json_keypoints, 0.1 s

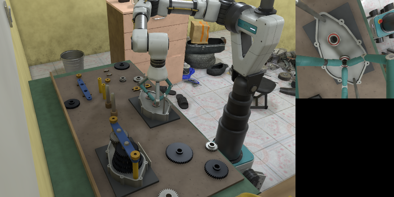R 501 17 899, 0 0 -100, -65 76 0, 13, tips 0 -14 166, 11 6 166, -11 6 165. Base. Camera 870 830 1563, -31 -76 -57, -93 37 1
{"arm": {"points": [500.4, 17.7, 1018.8, 511.1, 4.9, 898.9, 490.0, 29.8, 898.8], "thumb": [0.0, -13.9, 165.5], "index": [10.5, 6.0, 165.6], "middle": [-10.6, 5.9, 165.5]}, "base": [0.0, 0.0, 0.000]}

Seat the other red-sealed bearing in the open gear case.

{"arm": {"points": [501.3, 19.0, 1006.6, 513.8, 4.0, 886.6, 488.9, 33.4, 886.6], "thumb": [0.0, -15.7, 167.8], "index": [13.6, 7.6, 167.6], "middle": [-13.8, 7.6, 167.5]}}
